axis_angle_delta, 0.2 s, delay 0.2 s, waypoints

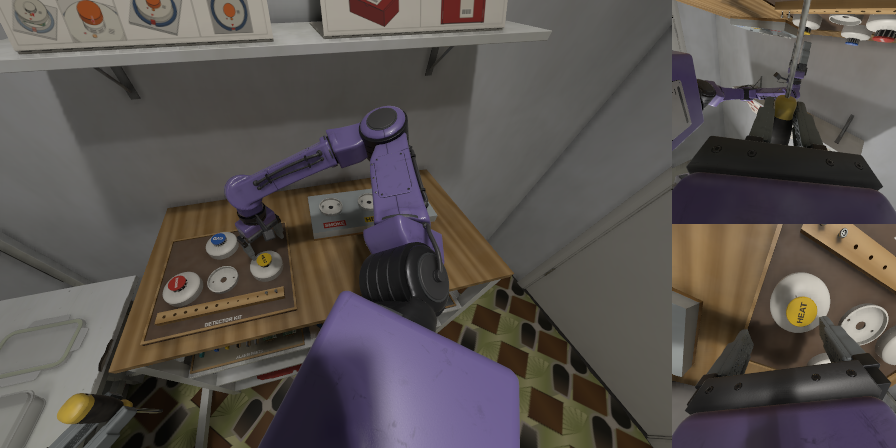R 458 -324 95, -1 -1 -100, 23 97 -1, 94. L 396 81 194, 1 -100 -6, 100 1 0, 28. Base. Head -62 49. Camera 86 -69 647, 30 -58 -76, -89 -46 0

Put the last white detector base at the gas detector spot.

right position: 8.5 12.0 -0.5; rotation: 0.07 -0.04 1.00 9.6; gripper: 9.4
left position: 0.0 0.0 0.0; rotation: 0.72 0.13 -0.68 0.6; gripper: 0.0
base: 0.0 0.0 0.0
